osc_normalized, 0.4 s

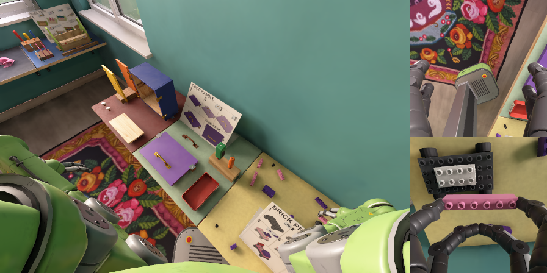R 248 -588 100, 1 0 -100, 68 73 1, 88, tips 19 -50 146, 18 54 146, -18 4 139, -18 -5 139. L 269 550 328, 0 0 -100, 90 -44 0, 126, tips 18 74 147, 18 -74 147, -18 -74 147, -18 74 147. Base. Camera 103 5 955, 56 4 -82, 8 -100 0

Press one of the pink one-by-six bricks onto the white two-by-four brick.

[-0.130, -0.105, -0.098, -0.005, -0.004, 0.079, -0.16, 0.000, 0.000, 0.000, 0.000, 0.000, 0.000, 0.000, 0.000, 0.000, 0.000, 0.000, 0.000, -0.001, -0.002, 0.001, 0.000, 0.000, 0.000, -1.00, 0.000, 0.000, 0.000, 0.000, 0.000, 0.000, 0.000, 0.000, 0.000, 0.000, 0.000, 0.000, 0.000, 0.000, 0.000]
